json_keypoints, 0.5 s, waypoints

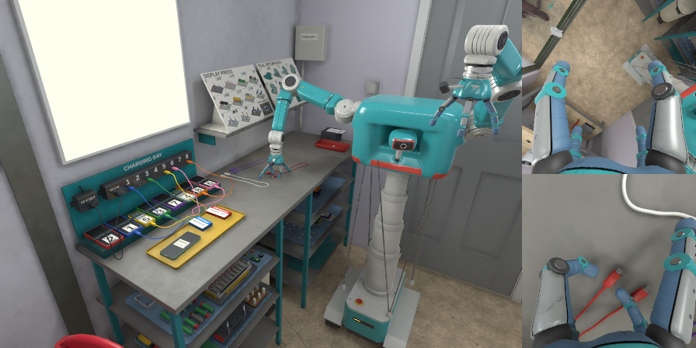R 205 -571 9, 3 0 -100, -45 -89 -1, 35, tips 0 -27 112, 96 0 108, 0 22 111, -94 0 111. L 538 219 488, 0 -1 -100, 0 -100 1, 126, tips 0 73 123, 73 0 123, 0 -73 123, -73 0 123. Base. Camera 1530 227 741, -75 -51 -42, -55 83 -2
{"right": {"points": [201.6, -570.9, 128.7, 217.4, -546.6, 9.1, 192.5, -595.8, 8.5], "thumb": [0.0, -26.6, 111.6], "index": [96.3, 0.0, 108.3], "middle": [0.0, 21.9, 111.2], "ring": [-94.0, 0.0, 110.6]}, "left": {"points": [537.4, 219.2, 607.7, 537.8, 145.5, 488.1, 537.7, 291.6, 487.3], "thumb": [0.0, 72.7, 123.1], "index": [72.8, 0.0, 123.1], "middle": [0.0, -72.7, 123.1], "ring": [-72.8, 0.0, 123.1]}, "base": [0.0, 0.0, 0.000]}

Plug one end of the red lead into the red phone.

{"right": {"points": [201.0, -572.5, 124.2, 213.7, -554.5, 4.4, 194.7, -592.2, 4.1], "thumb": [0.0, -18.5, 109.5], "index": [95.3, 0.0, 109.8], "middle": [0.0, 15.5, 108.6], "ring": [-95.7, 0.0, 108.9]}, "left": {"points": [537.5, 219.4, 607.6, 538.0, 145.6, 488.0, 537.8, 291.7, 487.2], "middle": [0.0, -72.8, 123.1]}, "base": [-0.2, 0.0, 0.000]}
